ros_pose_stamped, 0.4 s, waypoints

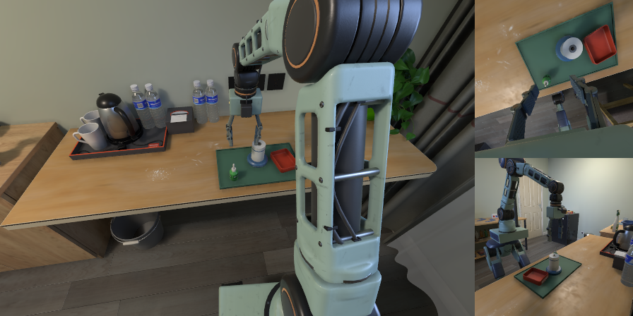R 535 74 185, -1 1 -100, 0 -100 -1, 78. Camera 0 130 649, 69 -4 -72, -6 -100 0
pose: {position: {x: 0.5345, y: 0.0743, z: 0.1854}, orientation: {x: -1.000, y: -0.001, z: 0.005, w: 0.003}}
gripper: {position: 0.0781}

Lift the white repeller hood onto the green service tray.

pose: {position: {x: 0.6003, y: 0.0080, z: 0.1695}, orientation: {x: -1.000, y: -0.001, z: 0.002, w: 0.002}}
